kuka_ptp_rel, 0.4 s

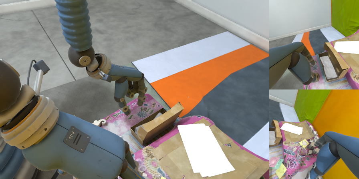R joints 115 -10 15 102 37 29 -27, 687 -81 250, 0 0 -100, 100 0 0, 154, tips 26 -17 196, 37 167 198, 7 168 200, -22 168 194. L joints 96 -8 0 94 46 38 24, 687 291 106, 24 -15 -96, -53 -85 0, 25, tips 26 -39 198, 27 -110 200, 11 -70 120, -18 -65 106. Torso joints 43. Camera 788 -278 741, -13 72 -69, 97 23 5

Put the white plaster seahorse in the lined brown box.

R: PTP_REL {A1 0.10, A2 -0.04, A3 0.00, A4 0.04, A5 0.07, A6 -0.04, A7 -0.02}
L: PTP_REL {A1 0.01, A2 -0.81, A3 5.92, A4 -0.33, A5 20.27, A6 5.35, A7 -6.49}
L: GRIP(19.2)
L: SET_thumb({thumb_x 0.4, thumb_y -2.2, thumb_z -0.5})
L: SET_index({index_x 0.5, index_y 3.4, index_z -0.4})
L: SET_middle({middle_x 0.1, middle_y -0.1, middle_z -2.0})
L: SET_ring({ring_x 0.0, ring_y 0.0, ring_z -0.9})
